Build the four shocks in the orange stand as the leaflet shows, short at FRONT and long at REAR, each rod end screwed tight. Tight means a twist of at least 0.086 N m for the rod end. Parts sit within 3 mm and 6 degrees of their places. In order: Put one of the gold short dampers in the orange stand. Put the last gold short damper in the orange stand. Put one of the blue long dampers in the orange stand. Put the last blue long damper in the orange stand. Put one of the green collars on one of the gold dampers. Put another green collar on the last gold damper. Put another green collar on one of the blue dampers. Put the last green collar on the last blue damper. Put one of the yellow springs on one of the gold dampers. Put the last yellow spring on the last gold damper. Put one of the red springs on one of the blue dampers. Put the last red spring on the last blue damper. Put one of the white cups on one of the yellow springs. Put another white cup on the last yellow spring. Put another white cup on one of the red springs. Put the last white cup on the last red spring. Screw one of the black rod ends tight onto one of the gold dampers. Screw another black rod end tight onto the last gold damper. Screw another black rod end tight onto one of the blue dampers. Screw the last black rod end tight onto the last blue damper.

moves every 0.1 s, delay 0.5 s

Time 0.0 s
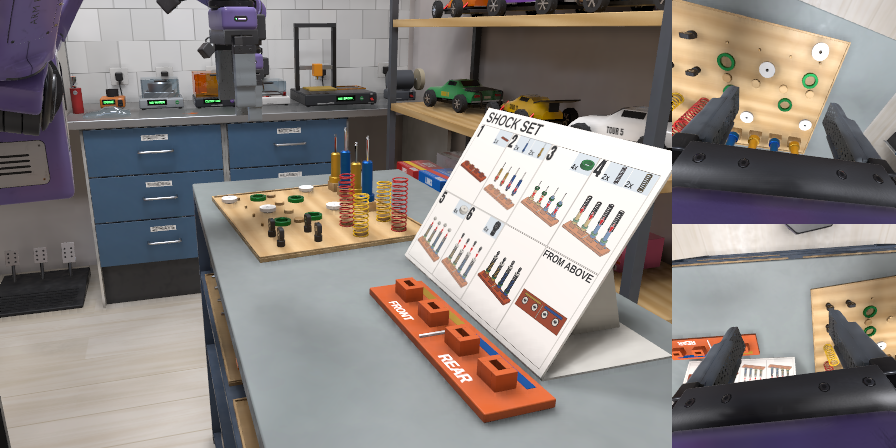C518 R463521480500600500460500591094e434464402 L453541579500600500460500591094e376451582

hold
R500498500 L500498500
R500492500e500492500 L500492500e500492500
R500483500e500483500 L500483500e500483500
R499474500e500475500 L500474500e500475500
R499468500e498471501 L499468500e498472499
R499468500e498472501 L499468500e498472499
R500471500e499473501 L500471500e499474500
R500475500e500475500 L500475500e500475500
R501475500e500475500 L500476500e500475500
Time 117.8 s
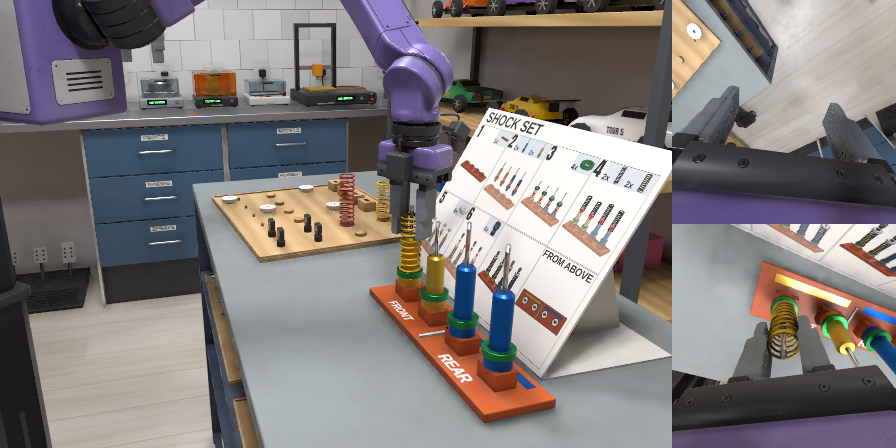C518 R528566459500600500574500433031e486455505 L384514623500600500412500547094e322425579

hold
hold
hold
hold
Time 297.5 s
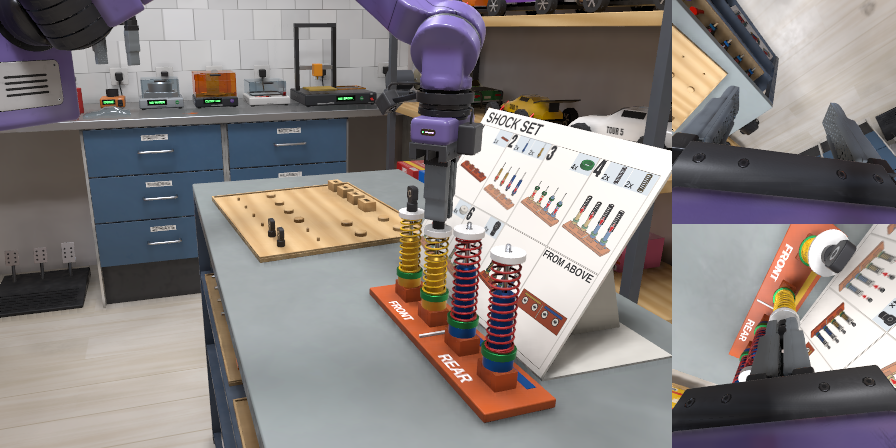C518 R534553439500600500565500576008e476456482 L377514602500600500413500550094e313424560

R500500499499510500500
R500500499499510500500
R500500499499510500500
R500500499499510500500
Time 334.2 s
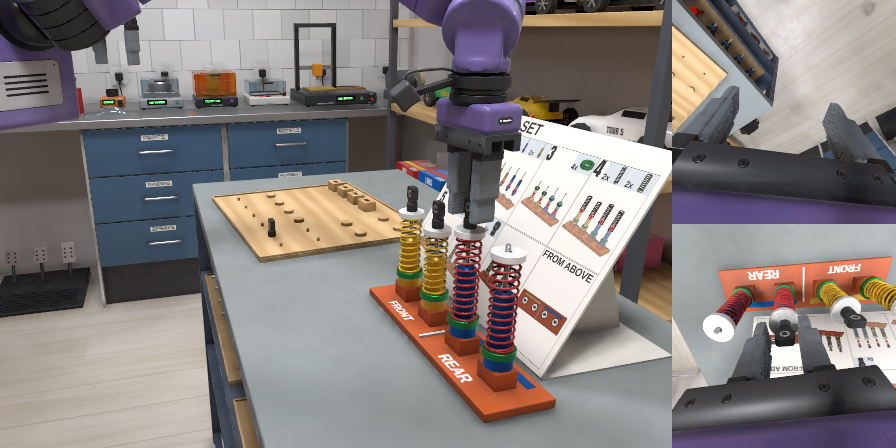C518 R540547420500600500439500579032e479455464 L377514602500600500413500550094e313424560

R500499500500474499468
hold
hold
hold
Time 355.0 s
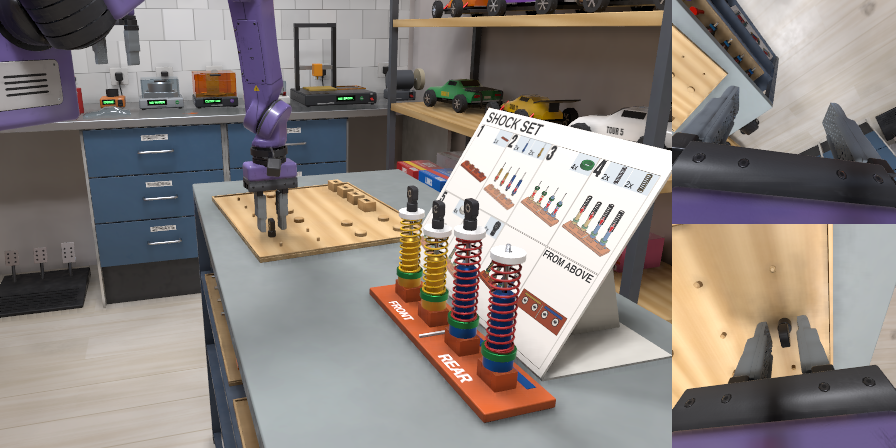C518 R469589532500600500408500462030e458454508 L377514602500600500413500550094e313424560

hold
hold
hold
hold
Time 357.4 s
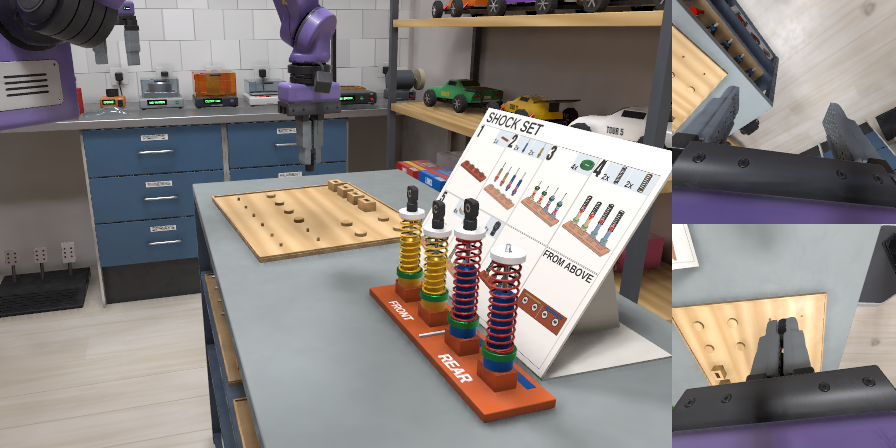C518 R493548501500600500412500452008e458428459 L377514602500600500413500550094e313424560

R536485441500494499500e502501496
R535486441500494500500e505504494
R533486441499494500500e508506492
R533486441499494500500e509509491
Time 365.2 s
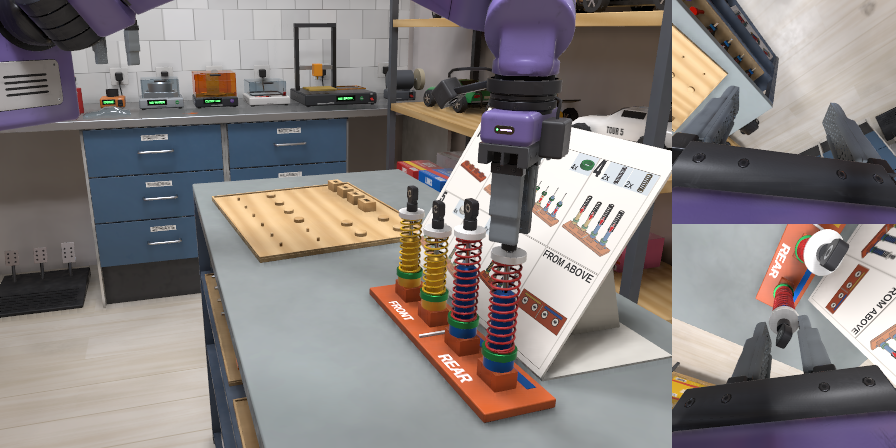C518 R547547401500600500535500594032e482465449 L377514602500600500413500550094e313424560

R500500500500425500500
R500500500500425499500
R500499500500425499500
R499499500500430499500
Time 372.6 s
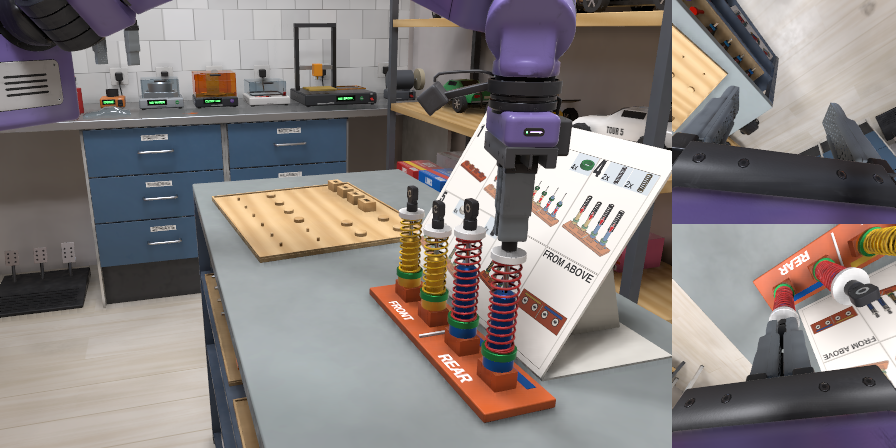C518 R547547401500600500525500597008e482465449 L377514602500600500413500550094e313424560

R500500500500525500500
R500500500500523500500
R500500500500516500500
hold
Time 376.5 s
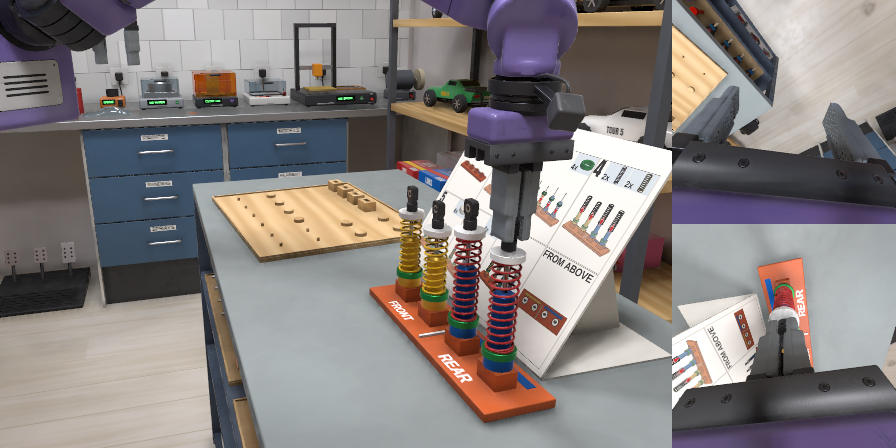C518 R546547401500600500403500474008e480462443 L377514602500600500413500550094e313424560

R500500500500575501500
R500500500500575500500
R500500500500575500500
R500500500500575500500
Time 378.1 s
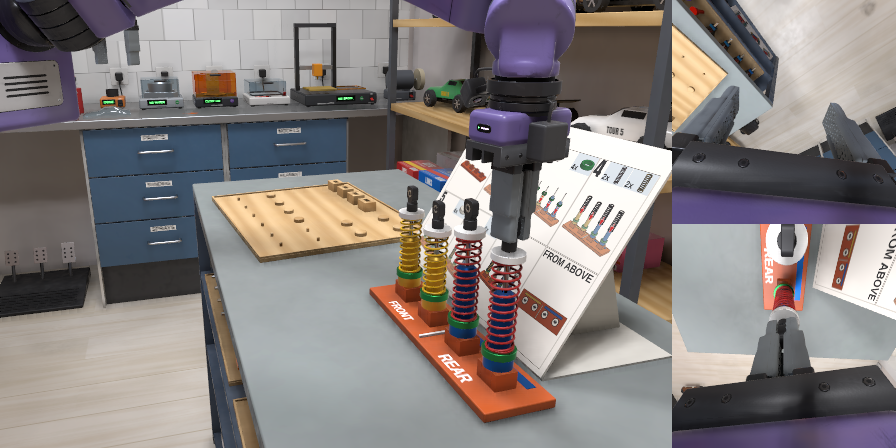C518 R546547401500600500590500544008e483467450 L377514602500600500413500550094e313425560

hold
R500500500500500500524
hold
hold
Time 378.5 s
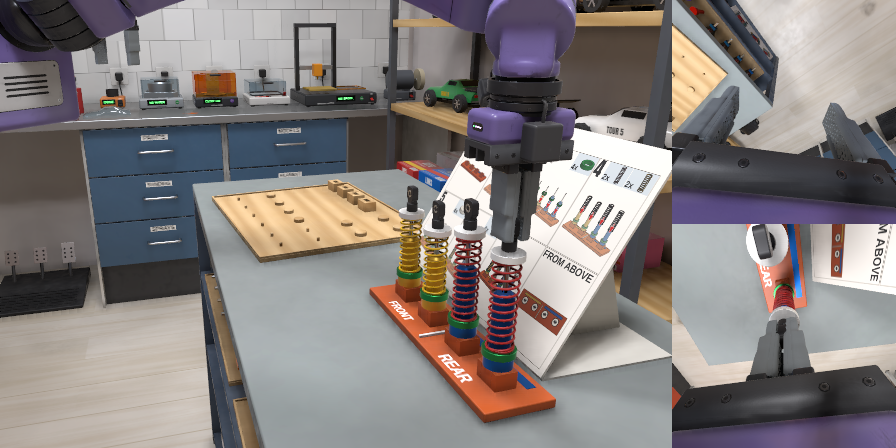C518 R547547401500600500595500531008e483467450 L377514602500600500413500550094e313425560

R499500500
R499500500500496500500
R499500500500475500500
R500499500500452500500e500498498
R500500500500434500500
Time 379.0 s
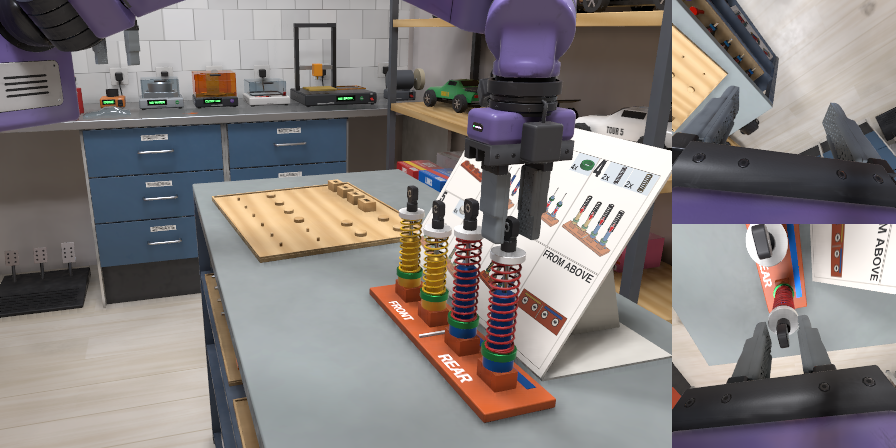C518 R547547401500600500595500531032e483467450 L377514602500600500413500550094e313425560

R500500500500427500500
R500500500500425500500
R500499500501425500500e497497495
R500499500500425500500
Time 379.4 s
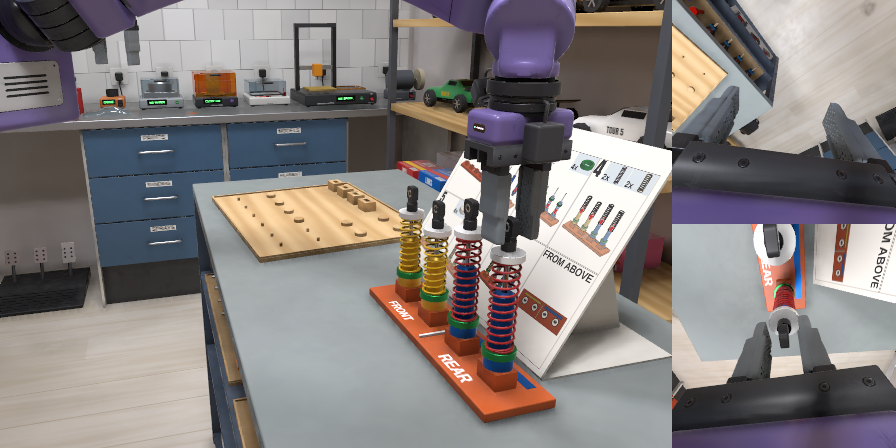C518 R546547401500600500585500553032e483467450 L377514602500600500413500550094e313425560

R499500500500425500500
R499500500500425500500
R499500500500425500500
R500500500500425500500e498497495
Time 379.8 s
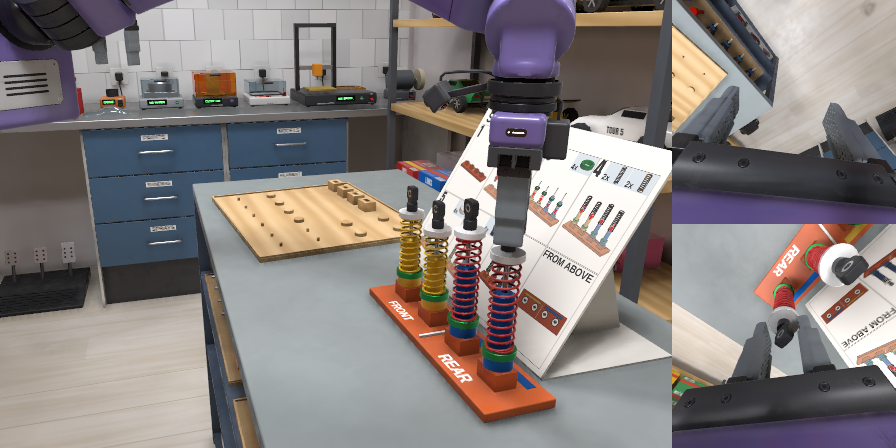C518 R547547401500600500513500599032e482465448 L377514602500600500413500550094e313424560

R500500500500425499500
R500500500500425499500
R500500500500429500500
R500499500500450500500
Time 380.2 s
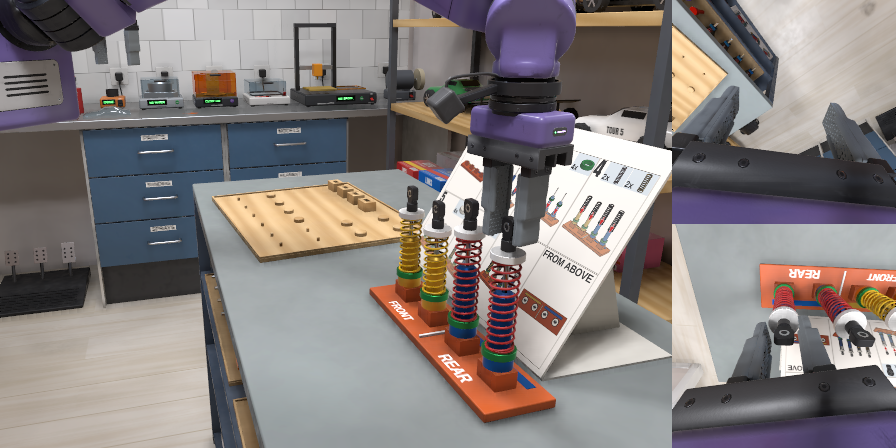C518 R546547401500600500430500572032e481464446 L377514602500600500413500550094e313424560

R500499500500474500468
hold
hold
hold
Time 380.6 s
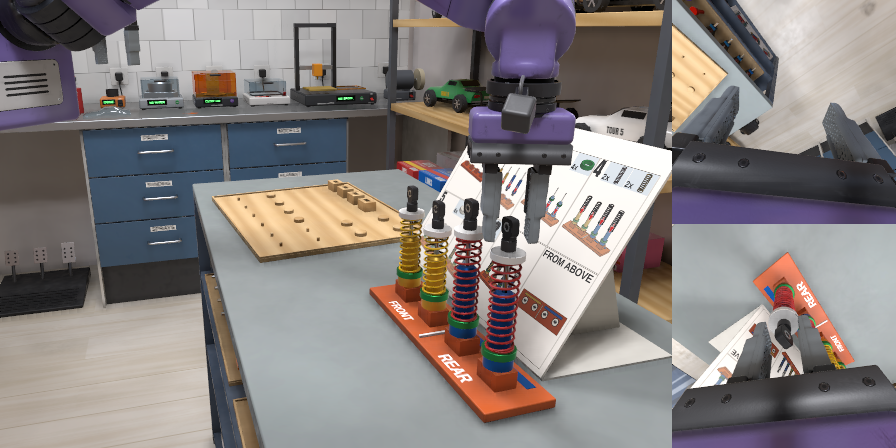C518 R546547401500600500400500491032e480462443 L377514602500600500413500550094e313424560

hold
hold
R500500500500525500500
R500500500500550500500
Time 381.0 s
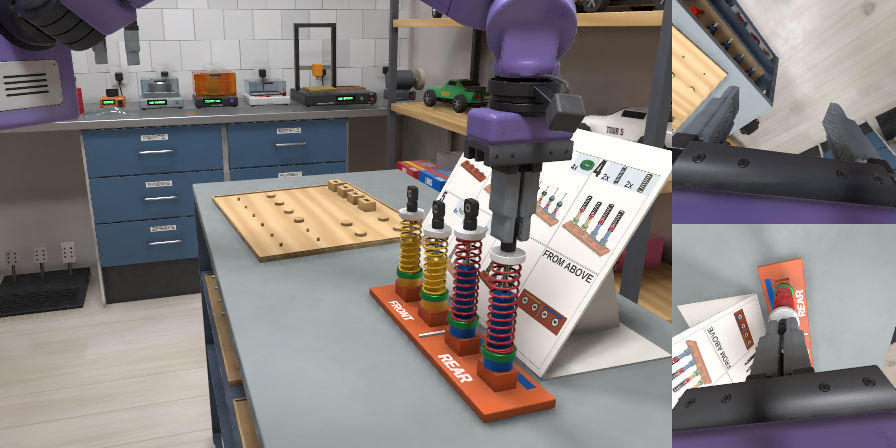C518 R546547401500600500405500469008e480462442 L377514602500600500413500550094e313424560

R500500500500569500500e504505510
R500500500500574500500
R500500500500575500500
R500500500500575500500
R500500500500575500500
R500500500500575501500
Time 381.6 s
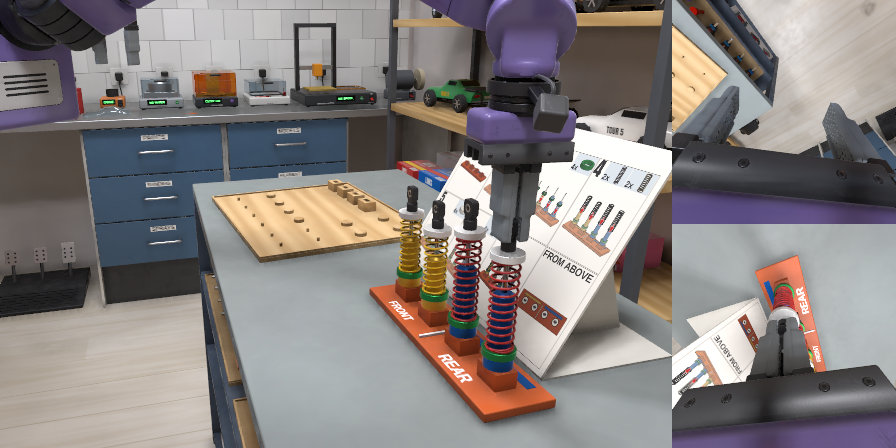C518 R546547401500600500400500503008e480462444 L377514602500600500413500550094e313424560

R500500500500575501500e503507507
R500500500500575500500
R500500500500575500500
R499500500500572500500
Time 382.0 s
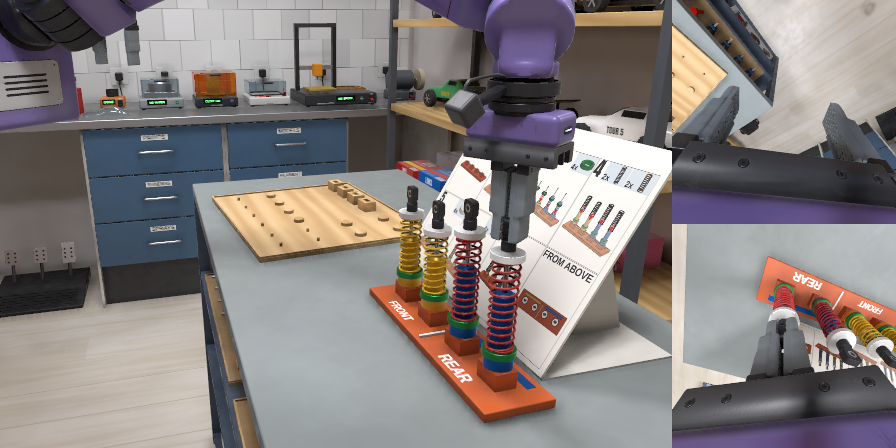C518 R546547401500600500440500580008e482464447 L377514602500600500413500550094e313424560

R500500500500558500500
R500500500500542500500
R500500500500530500500
R500500500500526500500
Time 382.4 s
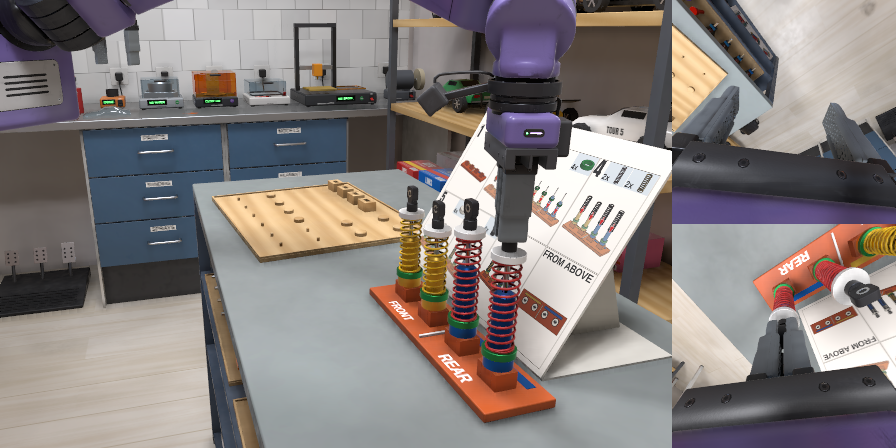C518 R546547401500600500525500597008e482466449 L377514602500600500413500550094e313424560

R500500500500525500500
R500500500500524500500
R500500500500516500500
R500500500500508500500
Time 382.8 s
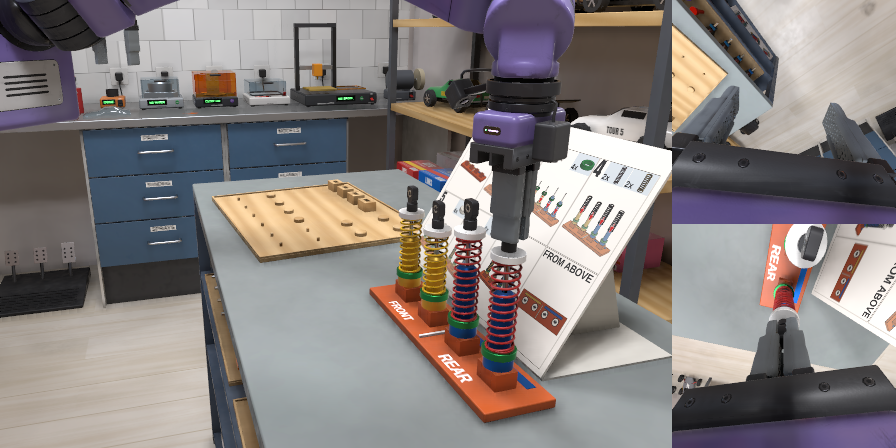C518 R546547401500600500579500561008e483466450 L377514602500600500413500550094e313424560

hold
hold
hold
R500500500500500500524
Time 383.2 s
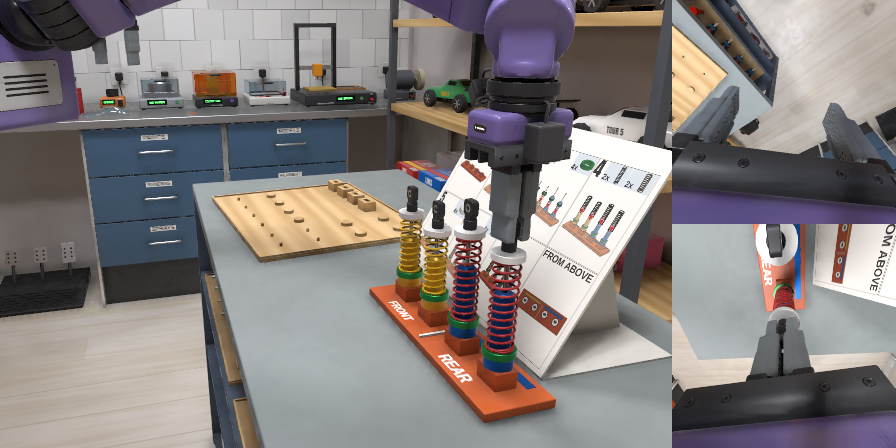C518 R546547401500600500594500535008e483467450 L377514602500600500413500550094e313424560

hold
hold
hold
R499500500500496500500e501502502
R499500500500475500500e500500501
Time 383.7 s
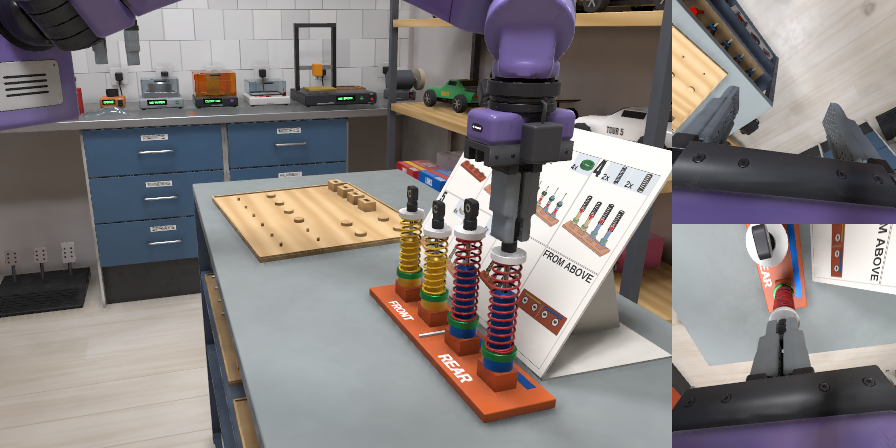C518 R547547401500600500595500531008e483467450 L377514602500600500413500550094e313424560

R499499500500451500500
R500499500501434500500
R500500500500427500500e499497496
R500500500500425500500
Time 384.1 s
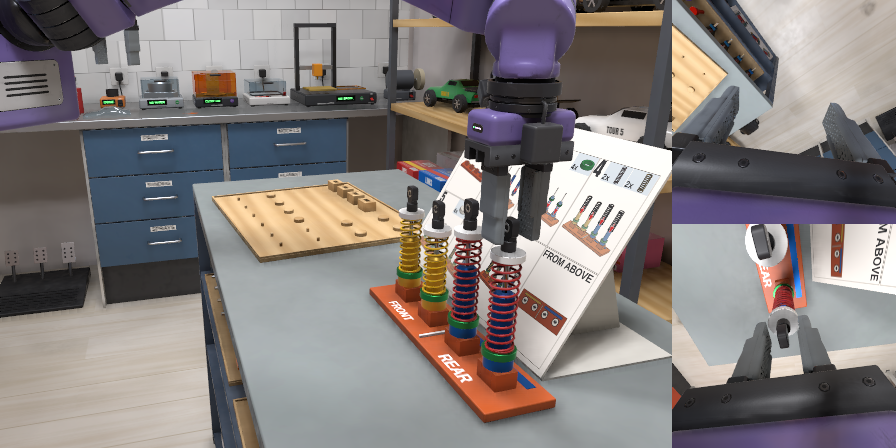C518 R547547401500600500595500532032e483467450 L377514602500600500413500550094e313425560

R499500500500425500500
R499500500500425500500
R500500500500425500500
R500500500500425500500e498498497
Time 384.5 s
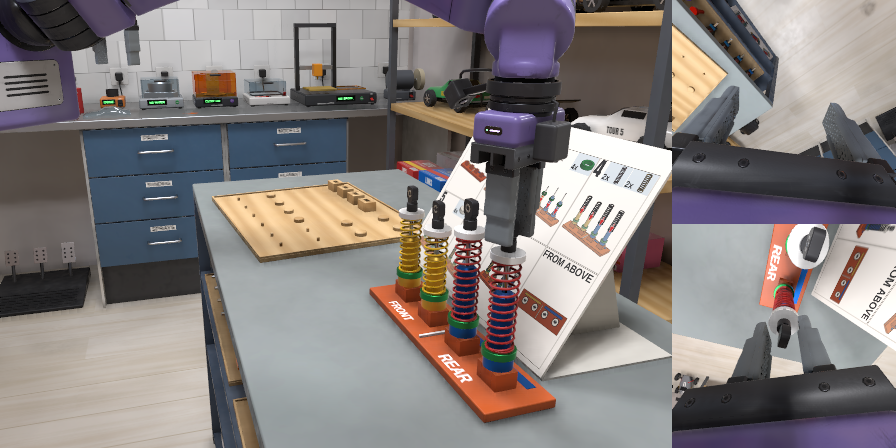C518 R547547401500600500555500584032e483466449 L377514602500600500413500550094e313424560

R500499500500425500500
R500499500500425500500
R500499500500425499500
R500500500500425499500
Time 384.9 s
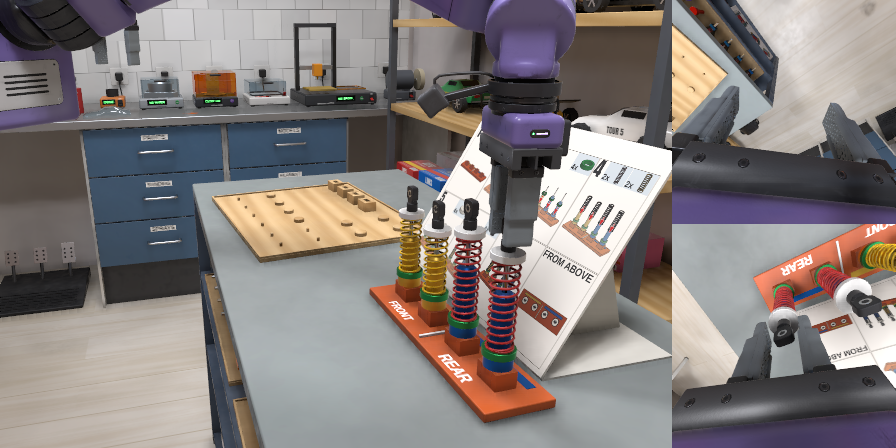C518 R546547401500600500469500595032e482464447 L377514602500600500413500550094e313424560

R499500500500430499500
R499500500500450500500
R500500500500474500468
hold
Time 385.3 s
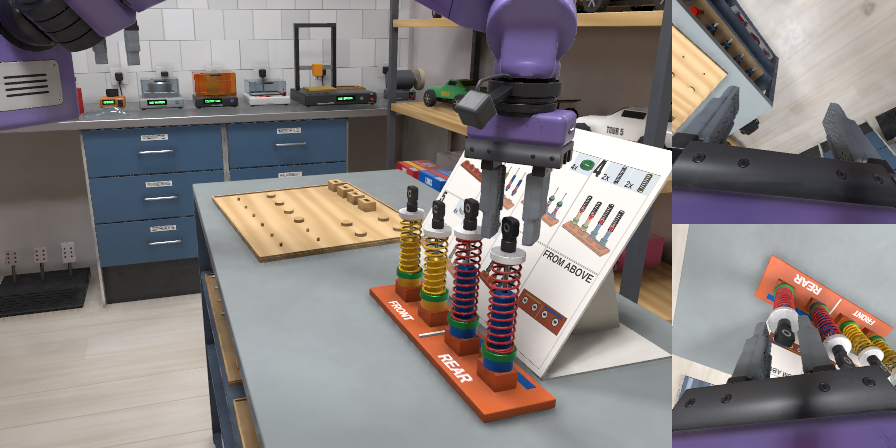C518 R547547401500600500406500534032e481463445 L377514602500600500413500550094e313425560

hold
hold
hold
hold
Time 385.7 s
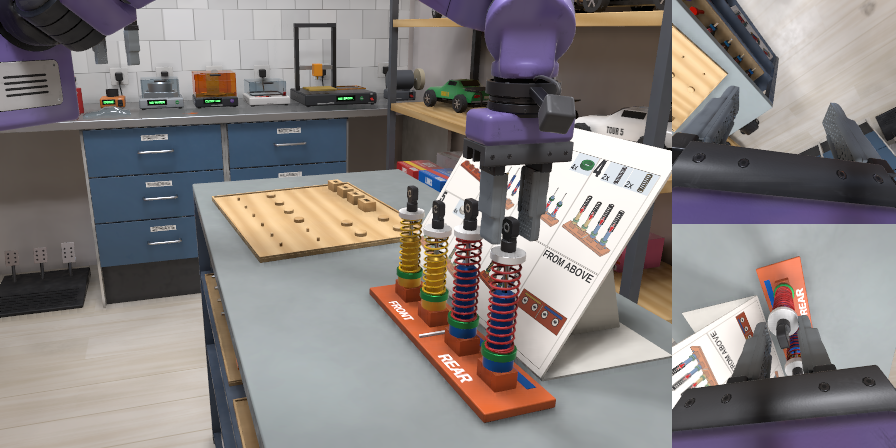C518 R546547401500600500405500470015e480462443 L377514602500600500413500550094e313425560

R500500500500525500500
R500500500500550500500
R500500500500569500500e504505511
R500500500500574500500
R500500500500575500500
R500500500500575501500
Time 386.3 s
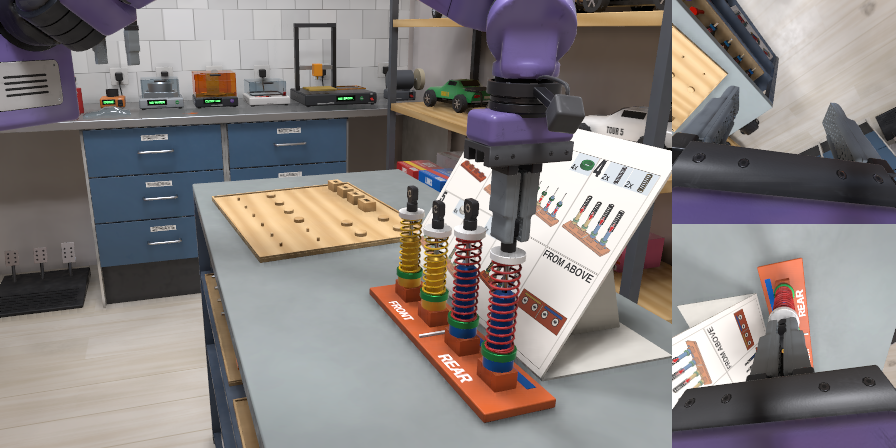C518 R546547401500600500405500470008e480462443 L377514602500600500413500550094e313425560

R500500500500575501500
R500500500500575500500
R499500500500575500500
R499500500500575500500e503505508
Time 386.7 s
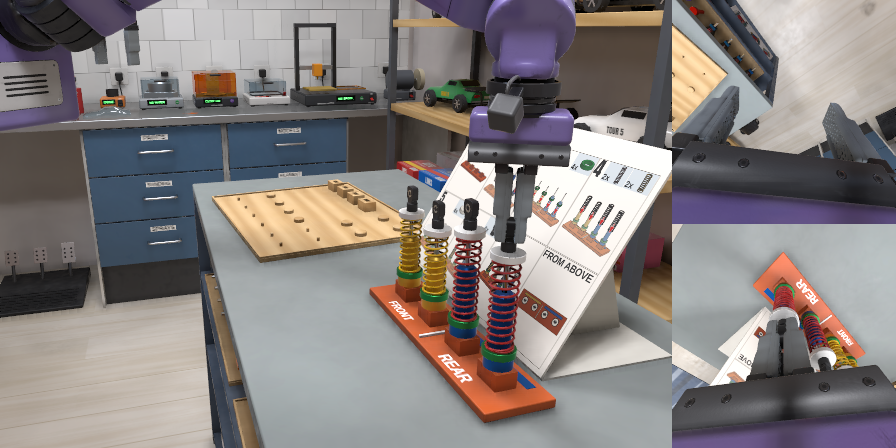C518 R546547401500600500411500546008e481464446 L377514602500600500413500550094e313425560

R500500500500575500500
R500500500500572501500
R500500500500558501500
R500500500500542500500
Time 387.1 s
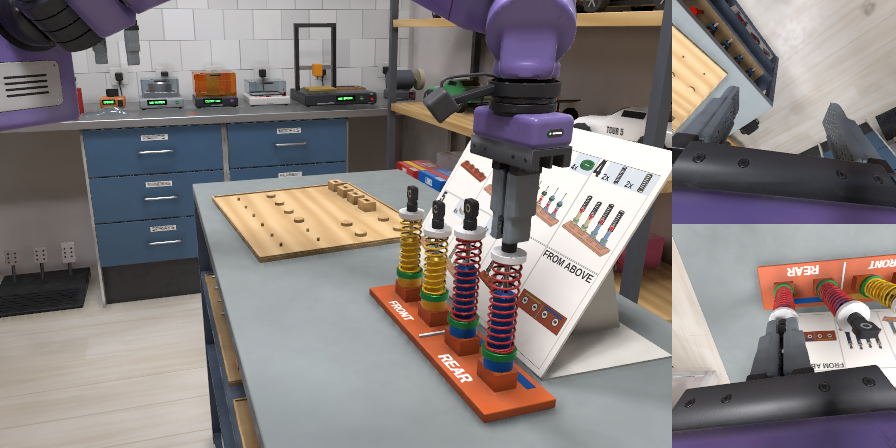C518 R546547401500600500481500598008e482465448 L377514602500600500413500550094e313425560

R499500500500530500500
R499500500500526500500
R500500500500525500500
R500500500500524500500
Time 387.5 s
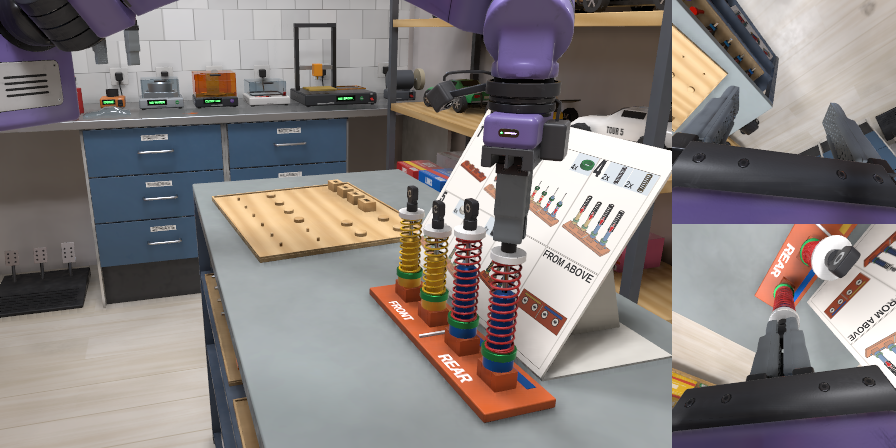C518 R547547401500600500563500578008e483467450 L377514602500600500413500550094e313425560

R500500500500516500500
hold
hold
hold
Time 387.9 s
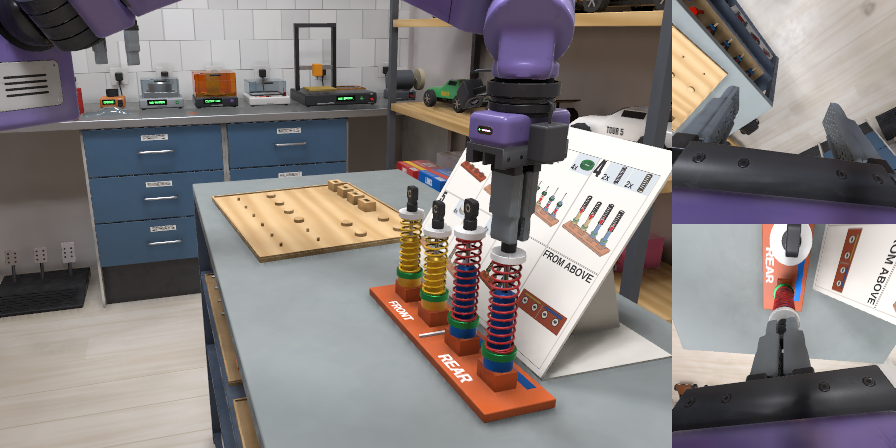C518 R546547401500600500588500548008e483467450 L377514602500600500413500550094e313425560

hold
R500500500500500500524
hold
hold
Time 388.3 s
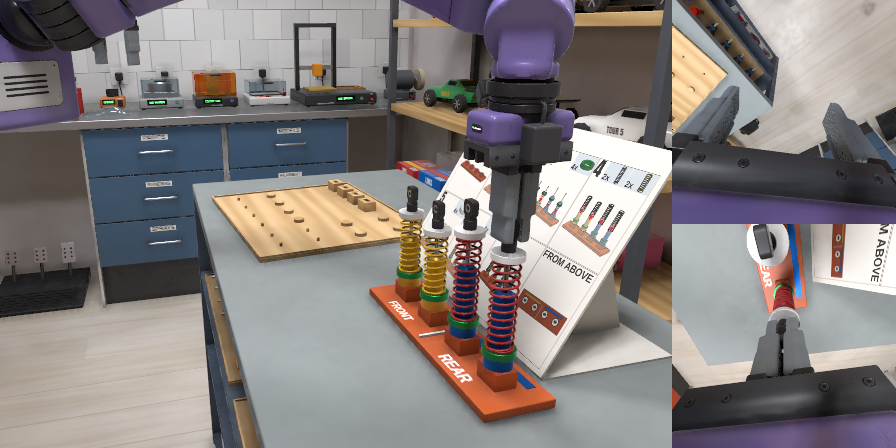C518 R546547401500600500595500531008e483467450 L377514602500600500413500550094e313425560

hold
hold
hold
R500499500500496500500
R500499500500476500500e501501500
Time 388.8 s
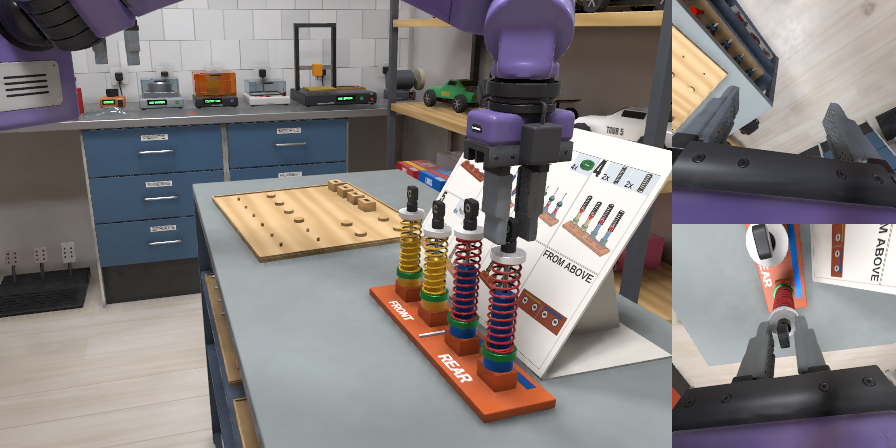C518 R546547401500600500595500531032e483467450 L377514602500600500413500550094e313425560

R500500500500452500500
R499500500500434500500
R499500500500427500500
R499500500500425500500e499497496
R500500500500425500500
R500500500500425500500
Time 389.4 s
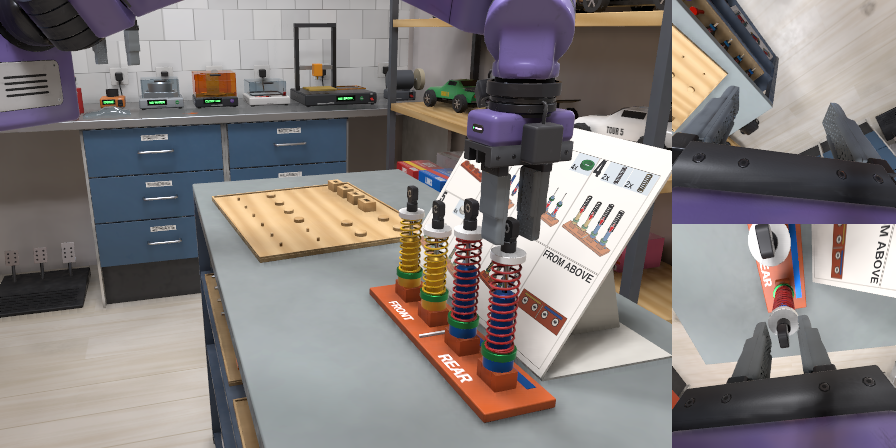C518 R547547401500600500589500545032e483467450 L377514602500600500413500550094e313425560

R500500500500425500500
R499500500500425500500
R499499500500425500500e498496495
R500499500500425500500
